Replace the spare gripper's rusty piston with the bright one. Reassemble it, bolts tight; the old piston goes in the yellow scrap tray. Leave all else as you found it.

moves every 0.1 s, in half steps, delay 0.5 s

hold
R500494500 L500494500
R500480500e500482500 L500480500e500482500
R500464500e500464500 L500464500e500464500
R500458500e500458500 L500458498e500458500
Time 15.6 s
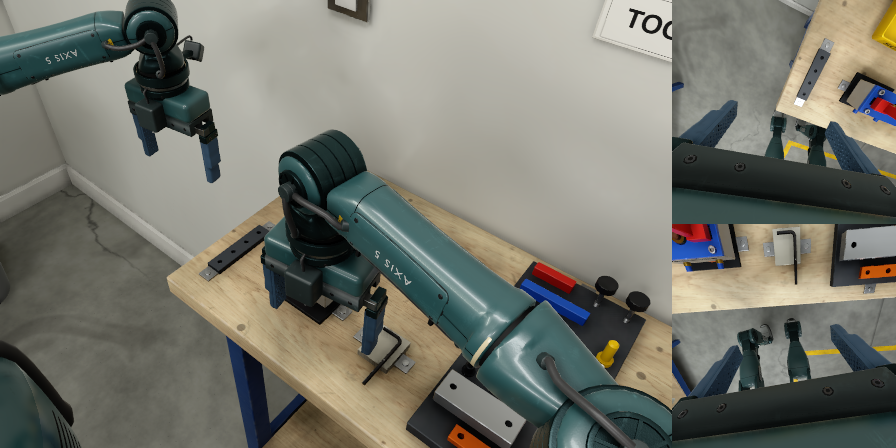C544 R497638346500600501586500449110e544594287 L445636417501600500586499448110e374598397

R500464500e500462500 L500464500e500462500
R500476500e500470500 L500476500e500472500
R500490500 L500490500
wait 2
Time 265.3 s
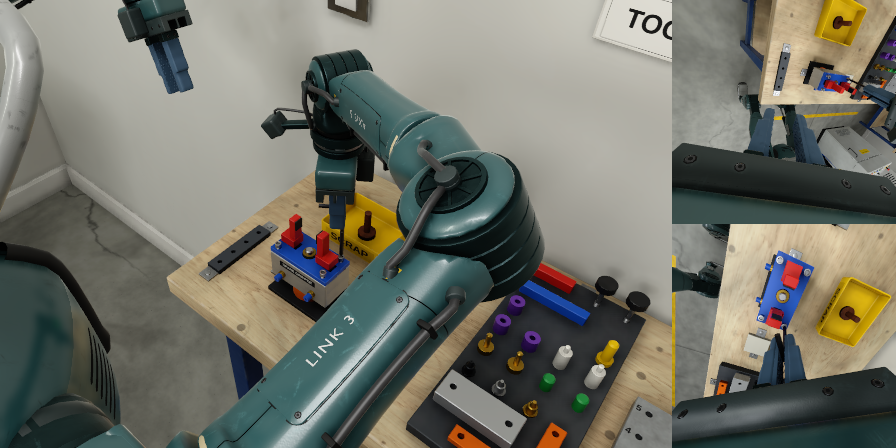C544 R501642391501600500498500600004e524574320 L444617437528590466569457442025e366585418

R506500498500386500500e510512492
R506500498500386502500
R506500500500386502500
R506502502500386500500
R504500504500386500500
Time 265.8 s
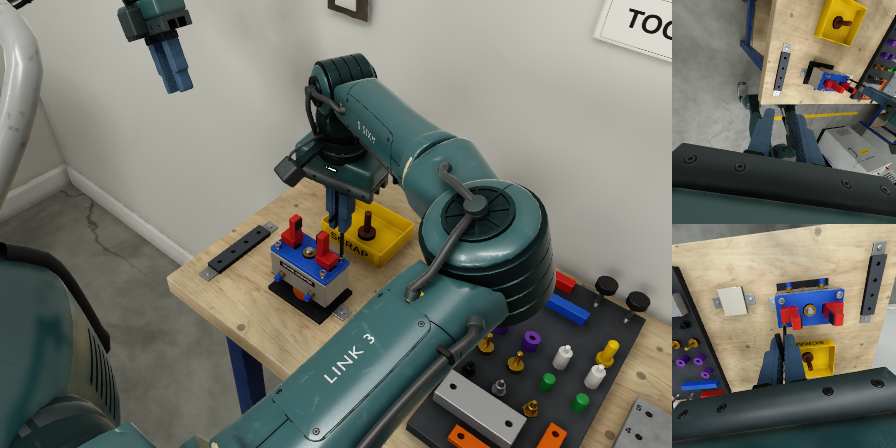C544 R502642390501600501410500544004e528579319 L444617437528590466569456442025e366586418

R504500504500386500500e500508502
R504500506500386500500
R502502506500386500500
R500502506500386502500
R500500506500384502500
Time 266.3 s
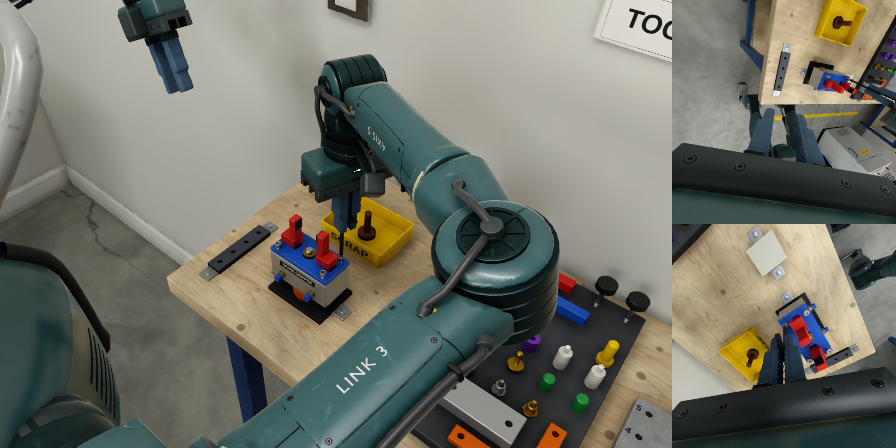C544 R504642390499600501419500441004e530583318 L444617437528590466569457442025e366585418

R498500506500384500500
R498500504500386500500
R496500504500386500500e496502504
R494502504500394500500
R496508502500434500500
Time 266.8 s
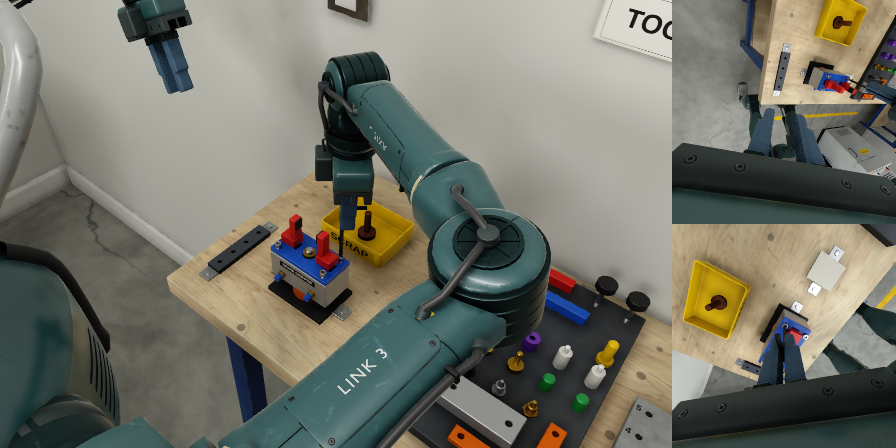C544 R504643392499600500504500400004e529587320 L444617437528590466569457442025e366585418

R500512500
hold
R500504500
R500502500500500500500
hold
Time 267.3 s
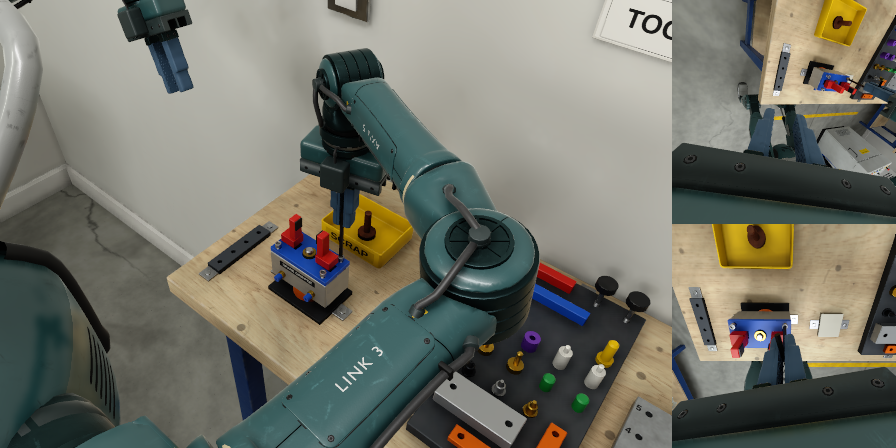C544 R503643393500600499592500461004e528589322 L444617437528590466569457442025e366585418

R502502500500508500500
R502502498500550500500
R504502498500594500500
R504504496500612500500
R504504496500614500500
R502504494500616500500e504486492
R500504494500616500500
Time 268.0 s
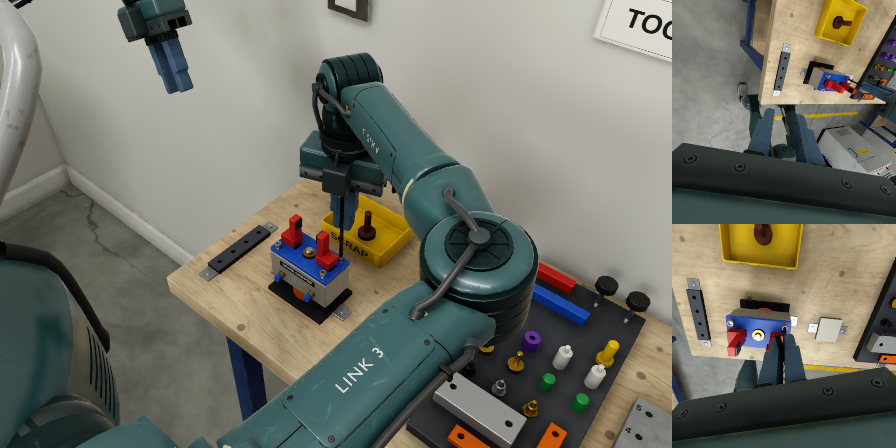C544 R503644393500600499593500464004e528590322 L444617437528590466569457442025e366585418

R498502494500616500500
R498502496500616500500
R496502496500616500500
R494502498500614500500
R494502498500614500500
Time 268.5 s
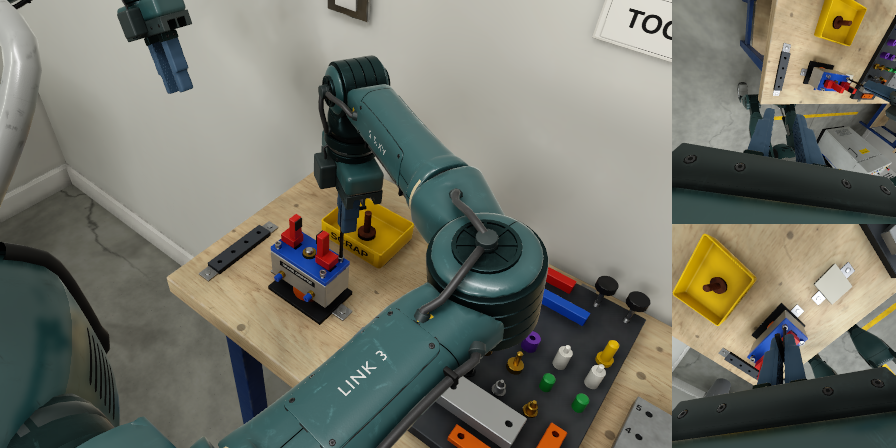C544 R504644392498600500518500402004e529587320 L444617437528590466569457442025e366585418

R494502500500616500500
R494502502500616500500e494482500
R494502502500616498500
R494502504500616498500
R494502506502616498500
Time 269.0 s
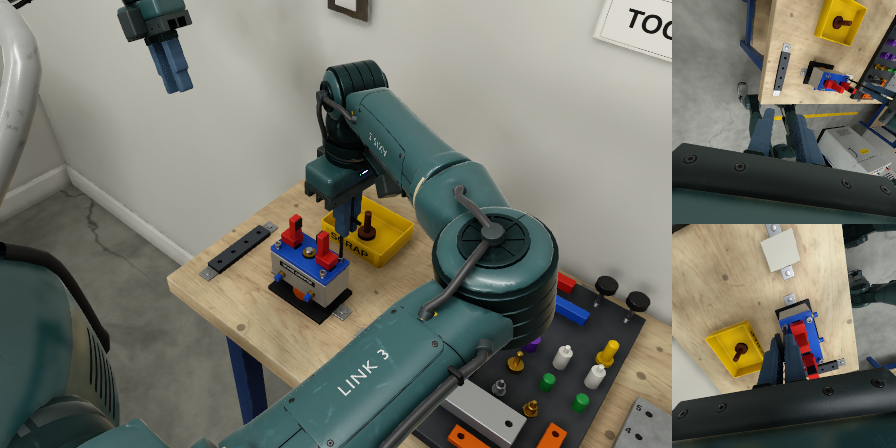C544 R504644390499600501421500439004e530585318 L444617437528590466569457442025e366585418

R496502506502616500500
R498502508502616500500
R498502508500616500500
R500502508500616498500e484480507
R502502508500614498500e484480507
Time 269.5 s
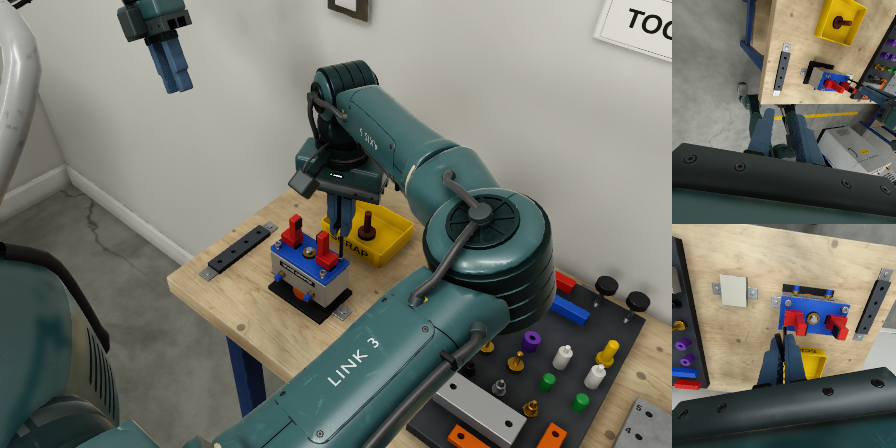C544 R502644390501600501410500544004e528580319 L444617437528590466569457442025e366585418

R502502508500614500500e484482507
R504502508502616500500e486482505
R504500506500606498500e488486504
R502492504500560498500
R500486502502502500500
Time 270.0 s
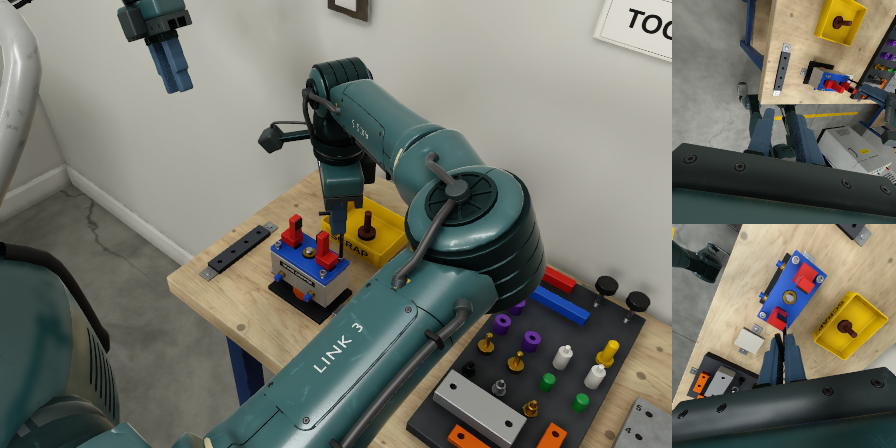C544 R501644391501600500499500600004e525576321 L444617437528590466569457442025e366585418

R498488498502446500500
R496496494500406500500
R498500494500388500500
R498500494500386500500
R500502494500386500500
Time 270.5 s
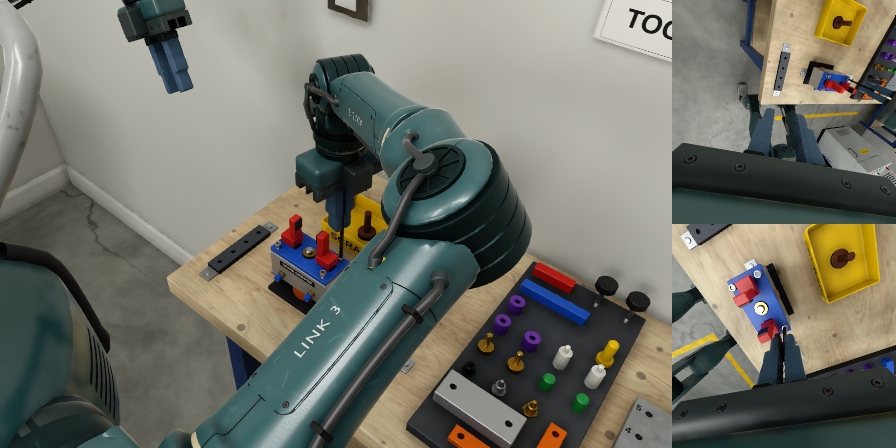C544 R502644393501600498579500561004e521572322 L444617437528590466569456442025e366585418

R502502494500386500500
R502500494500386500500
R502500494500386500500
R504500496500386500500e508510496
R506502498500386500500
